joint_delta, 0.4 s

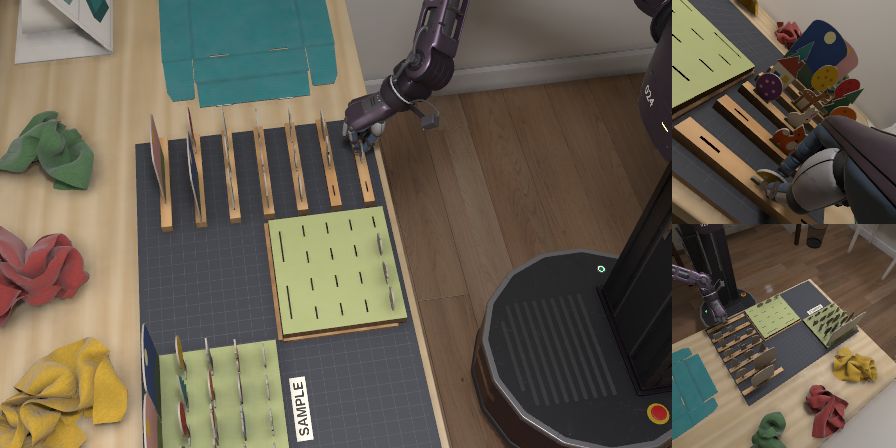R joints 91 47 -123 108 30 -51 94, 532 -177 49, 8 0 -100, 100 0 8, 0, tips 13 32 104, 14 45 106, 6 37 62, -9 34 55, -18 33 50. Torso joints 657. Base. Camera 727 744 1206, -9 -55 -83, -99 16 0

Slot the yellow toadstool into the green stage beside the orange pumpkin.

R536505510525545473482501t501504498i501494498m500500497r500500498l501500498 B500500500
